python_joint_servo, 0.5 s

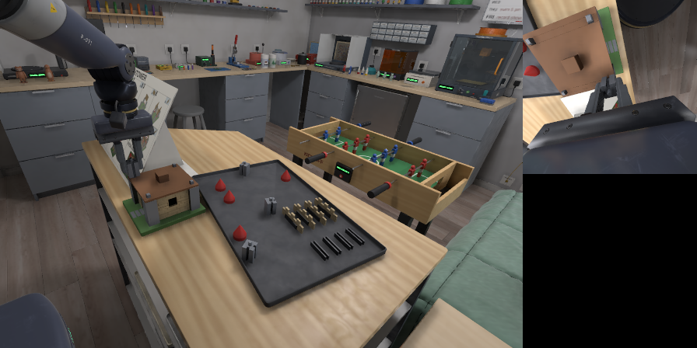R joints -49 33 84 0 63 -42, 364 347 115, 0 0 -100, -100 0 0, 23. Torso joints 444. Base. Camera 238 -267 429, 56 66 -50, 78 -62 6
arm.servo_j([-0.850, 0.584, 1.462, 0.001, 1.098, -0.726])
arm.gripper.move(0.023)
torso.move(0.444)
base.move(0.000, 0.000, 0.000)

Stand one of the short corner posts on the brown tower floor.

arm.servo_j([-0.850, 0.593, 1.469, 0.001, 1.082, -0.725])
arm.gripper.move(0.014)
